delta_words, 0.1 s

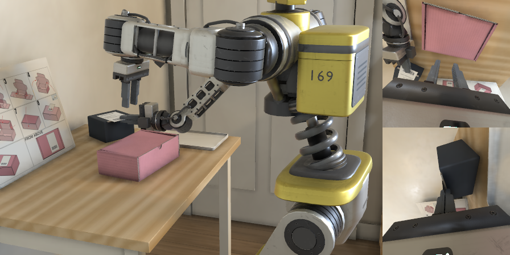R -236 433 1560, -92 4 40, 2 100 -4, 0. L -187 327 1361, -13 99 6, -48 -1 -88, 30. Base. Camera 510, -1 29 96, 100 3 0

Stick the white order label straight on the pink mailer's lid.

R up 13 tipright 1 close 1 L right 0 tipaway 0 B500500500
